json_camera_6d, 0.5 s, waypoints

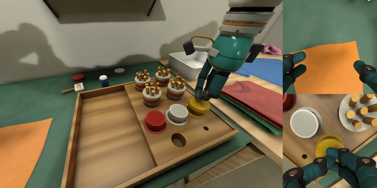R 167 5 269, 0 76 65, 32 -61 72, 0, tips 0 0 142, 12 2 145, -12 2 145. L -374 -7 192, -2 64 76, 100 -6 7, 77, tips 0 48 145, 12 -46 146, -12 -46 146. Base. Head -20 40. Camera 270, 0 -76 -64
{"right": {"position": [0.167, 0.005, 0.269], "rotation": [-0.948, -0.208, 0.240, 0.317, -0.612, 0.724], "gripper": 0.000, "thumb": [0.000, 0.000, 0.142], "index": [0.012, 0.002, 0.145], "middle": [-0.012, 0.002, 0.145]}, "left": {"position": [-0.374, -0.007, 0.192], "rotation": [-0.089, -0.763, 0.640, 0.996, -0.057, 0.070], "gripper": 0.077, "thumb": [0.000, 0.048, 0.145], "index": [0.012, -0.046, 0.146], "middle": [-0.012, -0.046, 0.146]}, "base": [0.000, 0.000, 0.000], "head": [-0.350, 0.700]}

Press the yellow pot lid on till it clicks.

{"right": {"position": [0.167, 0.014, 0.276], "rotation": [-0.948, -0.208, 0.240, 0.317, -0.612, 0.724], "gripper": 0.000, "thumb": [0.000, -0.005, 0.143], "index": [0.012, 0.006, 0.146], "middle": [-0.012, 0.005, 0.146]}, "left": {"position": [-0.374, -0.007, 0.192], "rotation": [-0.089, -0.763, 0.640, 0.996, -0.057, 0.070], "gripper": 0.077, "thumb": [0.000, 0.048, 0.145], "index": [0.012, -0.046, 0.146], "middle": [-0.012, -0.046, 0.146]}, "base": [0.000, 0.000, 0.000], "head": [-0.349, 0.700]}
